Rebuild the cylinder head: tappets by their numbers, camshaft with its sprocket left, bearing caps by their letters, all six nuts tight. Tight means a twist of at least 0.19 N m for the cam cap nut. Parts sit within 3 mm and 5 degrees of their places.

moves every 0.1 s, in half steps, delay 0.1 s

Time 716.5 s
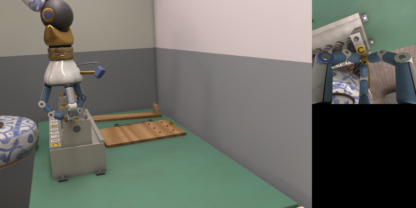C513 R444553438499600500460499409017t500484632i514509632m486508632e383442458

R500500500502394501500
R500498500502392501500
R500498500500392500500
R500500500500394500500
R500500500500392500500e495502490
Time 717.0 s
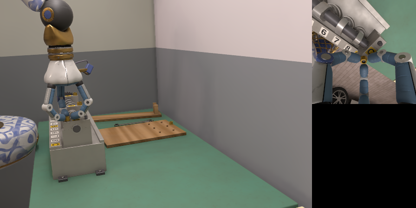C513 R444553438499600500556500417017t500483632i514509632m486508632e382442457

R501500498500392500500
R500500500502394501500
R499500502502394501500
R500500500500394500500
R500498500500392500500
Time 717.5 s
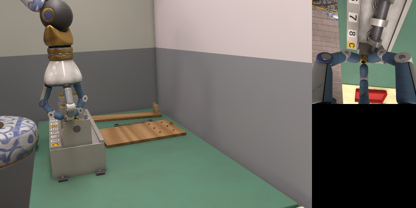C513 R444553438499600500600501505018t500483632i514509632m486508632e381442455

R500498500500394500500
R500500500500394500500e497502486
R500500500500398500500t500503500i498499500m502499500
R501500498500422500500t500505500i496497500m504498500
R500500500500452500500
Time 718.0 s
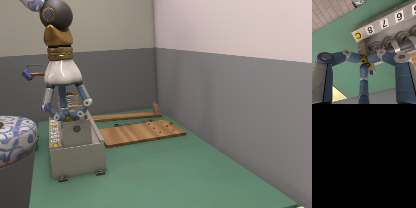C513 R444553438499600500552500585015t500485632i514508633m486508632e380443453

R500500500500478500500t500502500i496497500m504498500
Rt500499500i499500500m504498500
Rm504498500
R500500500500500500500t500502499i497498498m501499499
Rt500505498i494496496m503498497
hold
R500500500500502500500t500503498i496497497
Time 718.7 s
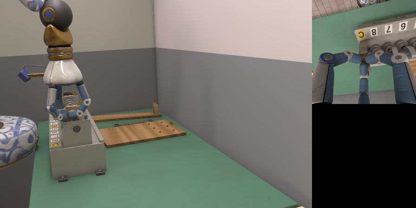C513 R443553438499600500539500592008t500487632i510506633m490505632e380443452

R500500500500516500500
R500500500500534500500
R500500500500566500500
R500500500500594500500
R500500500500606500500t500503498i495498497m504497497
